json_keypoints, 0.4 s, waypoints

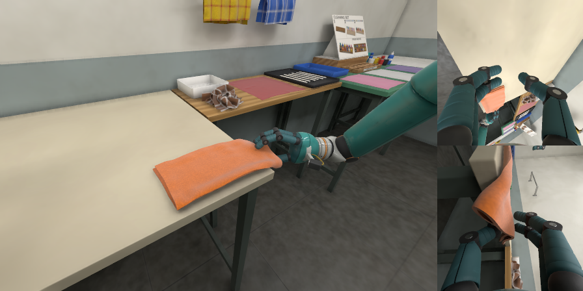R 456 -338 789, 52 86 1, -1 -1 100, 7, tips 0 -11 143, 12 14 145, -12 13 145. L 468 159 934, 46 -30 -84, 88 1 48, 28, tips 0 23 145, 12 -22 147, -12 -22 146. Base. Head -31 34. Camera 184 -46 1061, 70 -43 -56, -52 -85 0
{"right": {"points": [393.6, -440.7, 787.9, 455.8, -337.9, 775.2, 455.7, -338.1, 802.7], "thumb": [0.0, -11.1, 142.9], "index": [11.5, 13.9, 144.9], "middle": [-11.5, 12.9, 145.0]}, "left": {"points": [412.6, 194.5, 1034.8, 488.6, 159.4, 945.6, 446.7, 158.8, 922.8], "thumb": [0.0, 22.8, 145.3], "index": [11.5, -22.2, 146.6], "middle": [-11.5, -21.9, 146.3]}, "base": [0.0, 0.0, 0.000], "head": [-0.548, 0.600]}

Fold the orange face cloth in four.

{"right": {"points": [393.6, -440.7, 789.8, 455.8, -337.9, 778.3, 455.7, -338.1, 803.3], "thumb": [0.0, -12.1, 145.9], "index": [11.5, 11.2, 146.6], "middle": [-11.5, 10.3, 146.7]}, "left": {"points": [412.7, 194.6, 1034.9, 488.7, 159.5, 945.7, 446.6, 158.8, 922.9], "thumb": [0.0, 22.9, 145.2], "index": [11.5, -21.9, 146.5], "middle": [-11.5, -22.5, 146.3]}, "base": [0.1, 0.2, 0.000]}
